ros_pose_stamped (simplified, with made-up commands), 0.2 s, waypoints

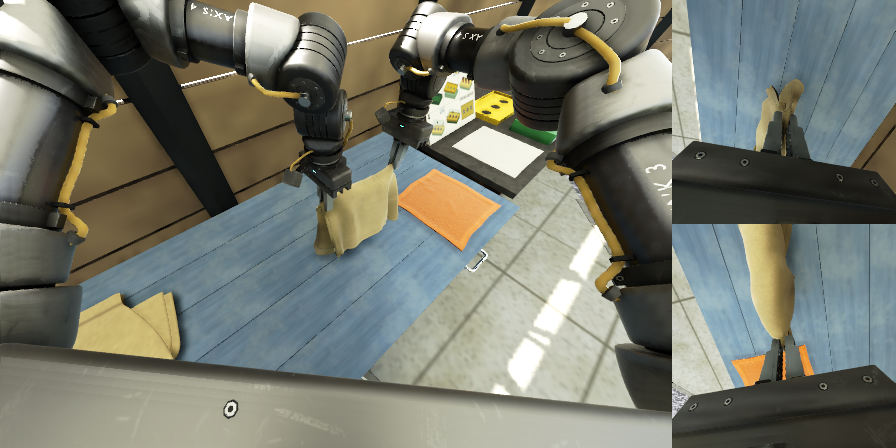R 644 -108 1069, -10 10 -99, 71 71 0, 6. L 478 60 1069, 0 0 -100, 71 71 0, 7. Base. Head 5 52. Camera 126 7 1449, 61 5 -79, 9 -100 0
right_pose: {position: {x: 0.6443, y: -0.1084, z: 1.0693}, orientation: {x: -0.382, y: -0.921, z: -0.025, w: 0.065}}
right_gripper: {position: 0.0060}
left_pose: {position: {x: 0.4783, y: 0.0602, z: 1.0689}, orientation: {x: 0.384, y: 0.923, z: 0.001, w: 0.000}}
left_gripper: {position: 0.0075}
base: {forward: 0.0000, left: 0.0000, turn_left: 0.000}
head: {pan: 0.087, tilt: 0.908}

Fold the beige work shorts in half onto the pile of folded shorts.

right_pose: {position: {x: 0.6436, y: -0.1095, z: 1.0891}, orientation: {x: -0.381, y: -0.922, z: -0.026, w: 0.064}}
right_gripper: {position: 0.0045}
left_pose: {position: {x: 0.4775, y: 0.0601, z: 1.0888}, orientation: {x: 0.384, y: 0.923, z: 0.001, w: 0.000}}
left_gripper: {position: 0.0008}
